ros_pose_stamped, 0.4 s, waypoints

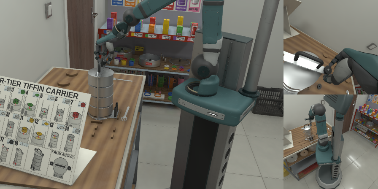R 235 -410 1146, 7 2 -100, 26 -97 0, 18, tips 14 24 124, 15 70 125, 6 43 73. Base. Camera 1176 459 1620, -74 -51 -45, -59 80 6
pose: {position: {x: 0.2352, y: -0.4103, z: 1.1464}, orientation: {x: -0.991, y: -0.130, z: -0.038, w: 0.004}}
gripper: {position: 0.0182}
thumb: {thumb_x: 0.0141, thumb_y: 0.0236, thumb_z: 0.1240}
index: {index_x: 0.0153, index_y: 0.0703, index_z: 0.1254}
middle: {middle_x: 0.0061, middle_y: 0.0432, middle_z: 0.0727}
base: {forward: 0.0000, left: 0.0000, turn_left: 0.000}

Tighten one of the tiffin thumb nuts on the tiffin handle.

pose: {position: {x: 0.2383, y: -0.4087, z: 1.1471}, orientation: {x: -0.902, y: -0.398, z: 0.153, w: -0.067}}
gripper: {position: 0.0119}
thumb: {thumb_x: 0.0151, thumb_y: 0.0276, thumb_z: 0.1240}
index: {index_x: 0.0153, index_y: 0.0653, index_z: 0.1254}
middle: {middle_x: 0.0063, middle_y: 0.0433, middle_z: 0.0740}
